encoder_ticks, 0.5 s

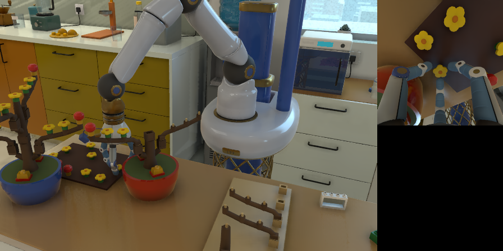R joints 31 38 -2 103 1 39 125, 454 -251 30, 0 0 -100, -93 -37 0, 37, tips 0 -27 146, 23 14 146, -23 13 147. Torso joints 504. Base. Camera 1198 289 585, -84 -35 -42, -39 92 1
2402,2475,2028,3223,2064,2493,3466,37,0,-27,146,23,14,146,-23,13,147,504,0,0,2048

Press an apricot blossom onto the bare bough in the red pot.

2402,2474,2028,3223,2064,2493,3466,12,0,-20,145,16,9,145,-16,9,145,504,0,0,2048
